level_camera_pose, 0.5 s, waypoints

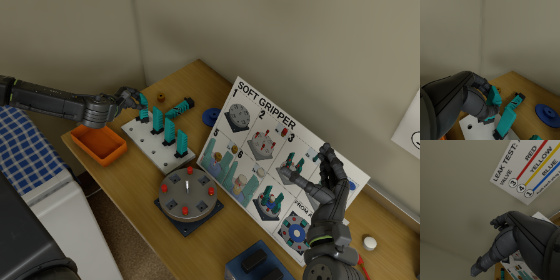R 165 554 399, -55 -17 82, 81 14 57, 81, tips 13 -10 103, 18 89 104, 3 90 105, -11 90 102, -24 88 86. L -199 871 837, 67 70 26, 36 0 -93, 18, tips 12 -23 104, 21 -53 105, 6 -54 105, -8 -34 50, -18 -33 45. Base. Camera 998, 0 78 62, 100 0 0
R541638350445483582581514557081t500500500i500500500m500500500r500500500l500500500 L450718459567570526536500407018t500500500i500500500m500500500r500500500l500500500 B500500500

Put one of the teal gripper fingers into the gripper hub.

R541639350445483582581515557081 L452712439568570477467501406003t502479493i498509497m499512495r499500498l500499498
